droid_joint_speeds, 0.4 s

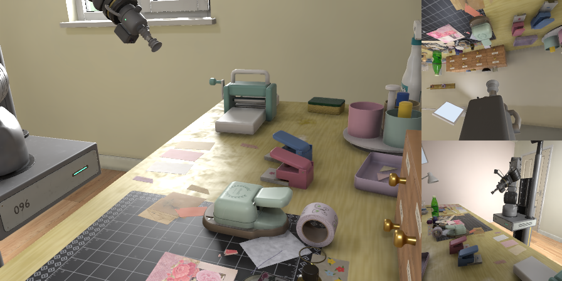R joints -39 -17 9 138 -58 49 -90, 374 159 1130, 74 -19 -65, 15 98 -12, 40. Torso joints 492. Camera 755 -505 1220, -37 86 -35, 93 37 -5

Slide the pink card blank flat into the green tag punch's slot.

[-0.06, 0.01, -0.01, 0.03, 0.25, -0.20, 0.15, 0.00, 0.000]
